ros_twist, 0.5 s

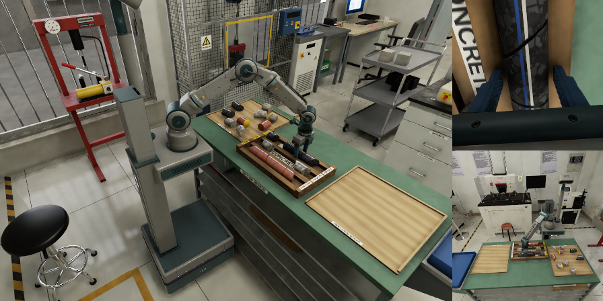R 554 -355 52, 0 0 -100, 100 7 0, 60. Base. Camera -337 -1060 886, 42 68 -60, 84 -54 -1

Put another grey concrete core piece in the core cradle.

twist: {linear: {x: 0.015, y: 0.045, z: 0.077}, angular: {x: 0.00, y: 0.02, z: -0.02}}
gripper: {position: 0.060}
cmd_vel: {linear: {x: 0.000, y: 0.000}, angular: {z: 0.000}}
